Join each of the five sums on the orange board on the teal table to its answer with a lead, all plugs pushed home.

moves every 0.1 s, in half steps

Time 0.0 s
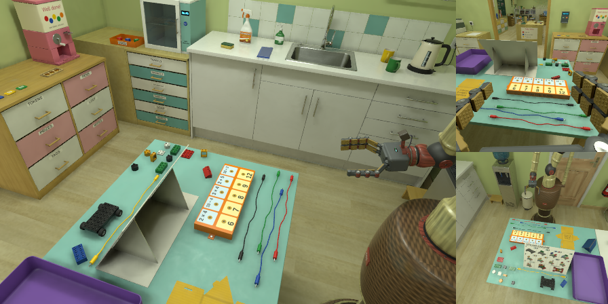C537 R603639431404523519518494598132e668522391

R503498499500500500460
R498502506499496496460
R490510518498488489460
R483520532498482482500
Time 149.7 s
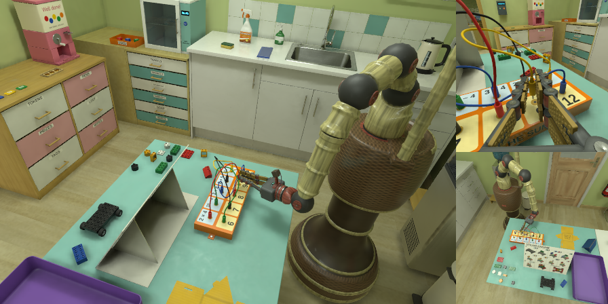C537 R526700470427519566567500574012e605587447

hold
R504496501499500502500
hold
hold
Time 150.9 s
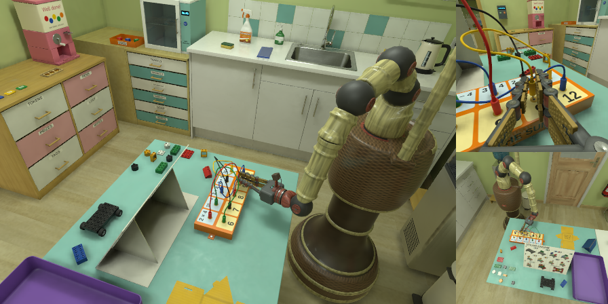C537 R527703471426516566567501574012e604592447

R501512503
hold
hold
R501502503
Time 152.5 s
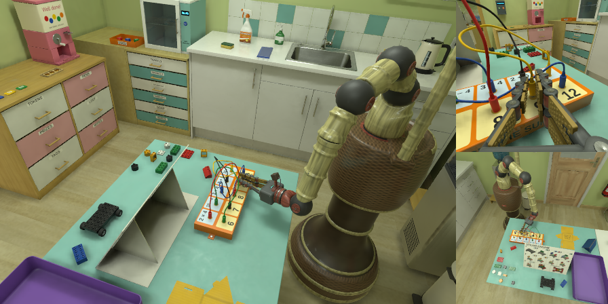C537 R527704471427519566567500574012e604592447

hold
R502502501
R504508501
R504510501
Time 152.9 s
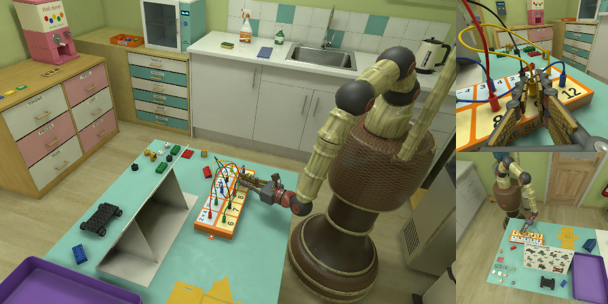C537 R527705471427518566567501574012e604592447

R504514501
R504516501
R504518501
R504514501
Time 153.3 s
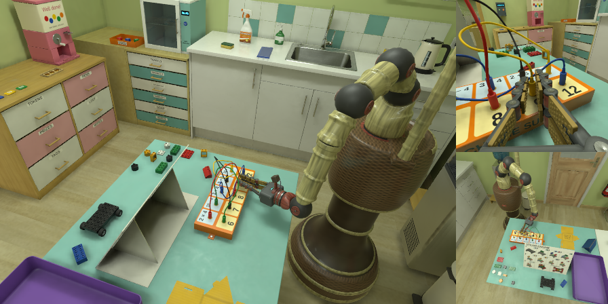C537 R527706471427517566567501574012e603595446

hold
hold
R502504501
R500498500497498497511
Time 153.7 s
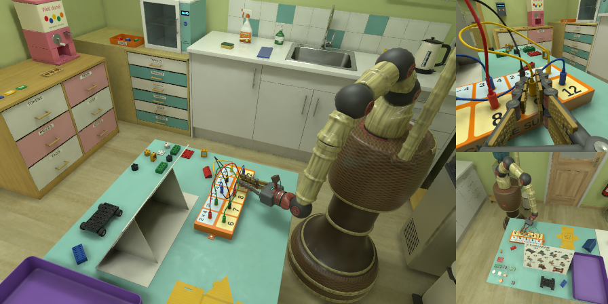C537 R527706471427517566567501574012e603595446

R500496500497498497500
hold
hold
hold
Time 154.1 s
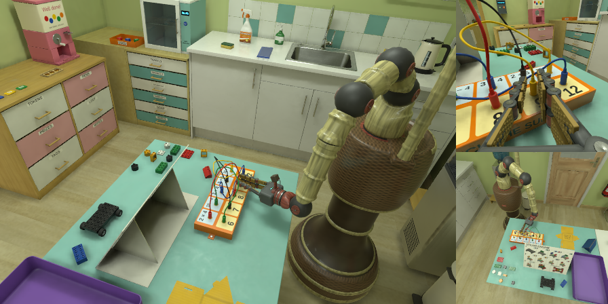C537 R527706471427519565567500575022e604593446

hold
R506492500498500499507
R517484489494500494500
R527472477487500487500
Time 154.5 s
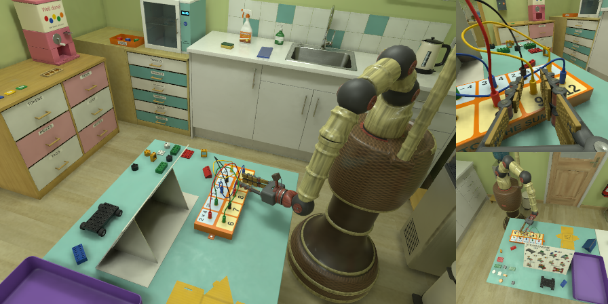C537 R529704469427524564566501575030e605590446

R541454467481500481500
R549440462477502475540
R547424461476502473500
R541412467476500471500
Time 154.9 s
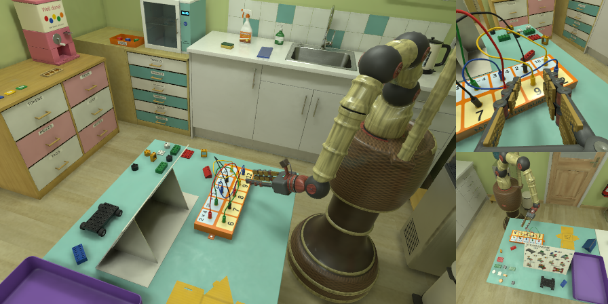C537 R538691461434547558566501575045e614566448

R534404476476500471500
R527400482476502471500
R524398485476502471500
R519400488476502473500
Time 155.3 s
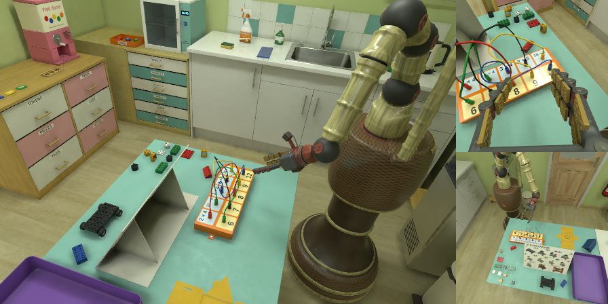C537 R543673457444567549566500575070e625538461

R516416491478502478500
R511436493485500482500
R505464498493500489500
hold
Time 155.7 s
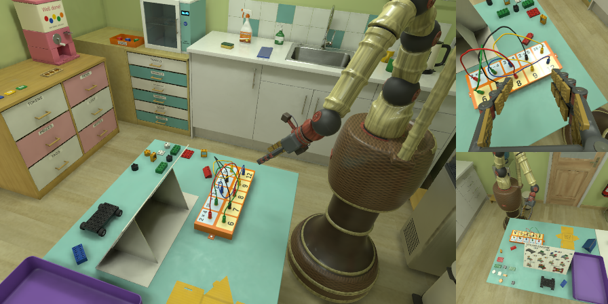C537 R546659455454579541566500575070e631525470

hold
hold
hold
hold
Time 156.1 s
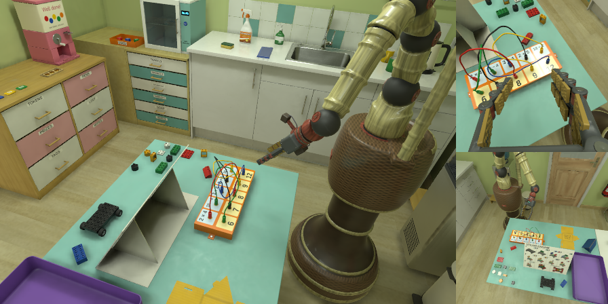C537 R545659455454579541566500575070e631525470

R504496501
hold
hold
hold
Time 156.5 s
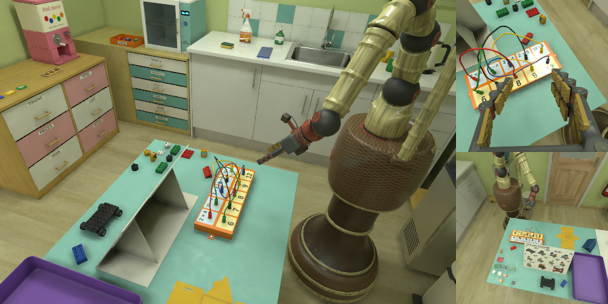C537 R546659455454579541567500575070e631525470

hold
hold
hold
hold
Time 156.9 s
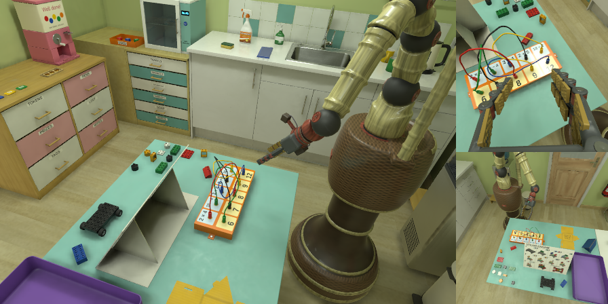C537 R546659455454579541567500575070e631525470

done
